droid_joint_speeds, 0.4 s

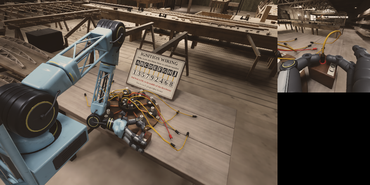R joints -4 71 1 137 73 -90 117, 459 -233 939, 33 -93 -14, -94 -33 -1, 16, tips 0 -22 158, 30 98 175, 0 17 160, -30 98 175. Torso joints 645. Base. Camera -121 -454 1621, 75 35 -56, 46 -88 6

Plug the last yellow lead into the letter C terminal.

[0.31, -0.50, 0.10, 0.24, -0.46, 0.66, -0.29, 0.81, 0.000, 0.004, -0.001, 0.000, 0.034, -0.025, 0.000, 0.002, 0.002, 0.000, 0.033, -0.026, 0.000, 0.000, 0.000, 0.000]
